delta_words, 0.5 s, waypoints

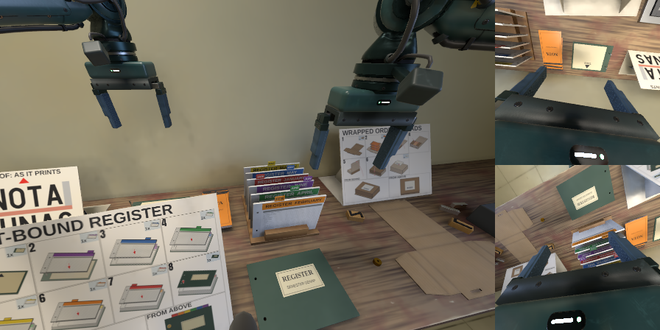R 182 154 256, -1 100 0, -100 -1 -2, 110. L -250 123 383, 0 100 0, -100 0 -3, 110. Base. Camera 491, 0 54 84, 100 0 0

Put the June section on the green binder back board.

R left 11 down 22 near 8 tipnear 12 cw 10 tipleft 15 close 60 L right 36 down 28 away 5 tipaway 8 ccw 16 tipright 2 close 59 B500500500
